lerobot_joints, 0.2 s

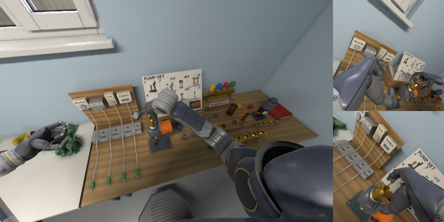R joints 20 47 -57 110 24 -98 36, 475 -35 324, 1 1 -100, 96 29 1, 70, tips 15 4 124, 23 89 125, 6 89 125, -10 40 66, -22 39 59. L joints 91 31 -49 101 99 -88 20, 414 290 400, 8 -95 -30, -100 -9 0, 30, tips 16 -16 107, 16 -78 107, 6 -44 74, -10 -40 66, -22 -39 59. Torso joints 780. Base. Head -14 49. Camera 109 -18 788, 64 -16 -75, -25 -97 0
{"right_j1.pos": 19.7, "right_j2.pos": 47.3, "right_j3.pos": -57.3, "right_j4.pos": 109.8, "right_j5.pos": 24.1, "right_j6.pos": -98.1, "right_j7.pos": 36.0, "right_grip.pos": 73, "right_thumb_x.pos": 14.7, "right_thumb_y.pos": 4.2, "right_thumb_z.pos": 124.2, "right_index_x.pos": 23.4, "right_index_y.pos": 89.1, "right_index_z.pos": 125.1, "right_middle_x.pos": 6.5, "right_middle_y.pos": 89.2, "right_middle_z.pos": 125.0, "right_ring_x.pos": -9.8, "right_ring_y.pos": 40.2, "right_ring_z.pos": 65.6, "right_little_x.pos": -21.6, "right_little_y.pos": 39.4, "right_little_z.pos": 59.2, "left_j1.pos": 90.7, "left_j2.pos": 30.8, "left_j3.pos": -48.8, "left_j4.pos": 100.7, "left_j5.pos": 99.1, "left_j6.pos": -87.7, "left_j7.pos": 20.4, "left_grip.pos": 31, "left_thumb_x.pos": 15.9, "left_thumb_y.pos": -16.0, "left_thumb_z.pos": 106.9, "left_index_x.pos": 15.9, "left_index_y.pos": -78.1, "left_index_z.pos": 107.3, "left_middle_x.pos": 6.0, "left_middle_y.pos": -43.6, "left_middle_z.pos": 74.2, "left_ring_x.pos": -9.6, "left_ring_y.pos": -40.3, "left_ring_z.pos": 66.0, "left_little_x.pos": -21.6, "left_little_y.pos": -39.1, "left_little_z.pos": 59.0, "t1.pos": 779.7, "forward.pos": 0.0, "left.pos": 0.0, "turn_left.pos": 0.0, "pan.pos": -14.4, "tilt.pos": 48.8}

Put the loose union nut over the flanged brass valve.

{"right_j1.pos": 20.3, "right_j2.pos": 51.6, "right_j3.pos": -53.5, "right_j4.pos": 111.5, "right_j5.pos": 27.4, "right_j6.pos": -103.7, "right_j7.pos": 37.4, "right_grip.pos": 73, "right_thumb_x.pos": 14.7, "right_thumb_y.pos": 4.5, "right_thumb_z.pos": 124.3, "right_index_x.pos": 23.3, "right_index_y.pos": 89.5, "right_index_z.pos": 125.5, "right_middle_x.pos": 6.4, "right_middle_y.pos": 89.4, "right_middle_z.pos": 125.4, "right_ring_x.pos": -9.8, "right_ring_y.pos": 40.2, "right_ring_z.pos": 65.7, "right_little_x.pos": -21.4, "right_little_y.pos": 39.4, "right_little_z.pos": 59.2, "left_j1.pos": 90.7, "left_j2.pos": 30.8, "left_j3.pos": -48.8, "left_j4.pos": 100.8, "left_j5.pos": 99.1, "left_j6.pos": -87.8, "left_j7.pos": 20.4, "left_grip.pos": 31, "left_thumb_x.pos": 15.9, "left_thumb_y.pos": -15.8, "left_thumb_z.pos": 107.0, "left_index_x.pos": 15.8, "left_index_y.pos": -78.2, "left_index_z.pos": 107.2, "left_middle_x.pos": 6.0, "left_middle_y.pos": -43.7, "left_middle_z.pos": 74.3, "left_ring_x.pos": -9.6, "left_ring_y.pos": -40.3, "left_ring_z.pos": 66.1, "left_little_x.pos": -21.3, "left_little_y.pos": -39.2, "left_little_z.pos": 58.6, "t1.pos": 779.3, "forward.pos": 0.0, "left.pos": 0.0, "turn_left.pos": 0.0, "pan.pos": -14.3, "tilt.pos": 48.8}
